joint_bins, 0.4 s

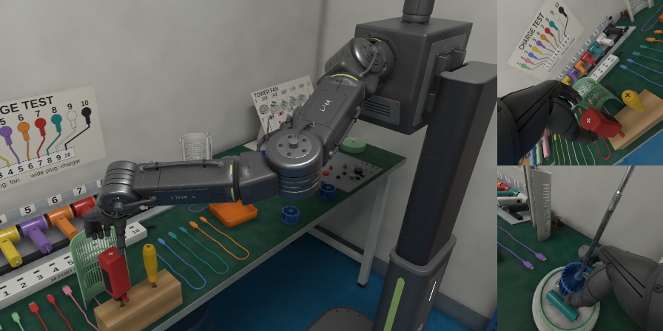R joints 35 24 -61 70 47 -32 32, 549 -53 892, -11 39 -91, 97 23 -2, 51, tips 12 7 104, 21 71 105, 5 71 105, -8 36 47, -18 35 43. L joints 134 119 -130 68 98 -56 -57, 280 707 1053, -1 9 -100, -100 4 1, 61, tips 13 -3 104, 18 -76 105, 4 -76 106, -10 -76 102, -23 -75 92. Torso joints 917. Base. Camera -360 953 1582, 62 -62 -48, -70 -72 2

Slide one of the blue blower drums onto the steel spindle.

128 128 128 128 128 128 128 172 127 113 129 129 136 128 128 135 129 128 128 128 128 128 128 128 128 128 128 128 128 128 192 128 128 128 128 128 128 128 128 128 128 128 128 128 128 128 128 128 128 128
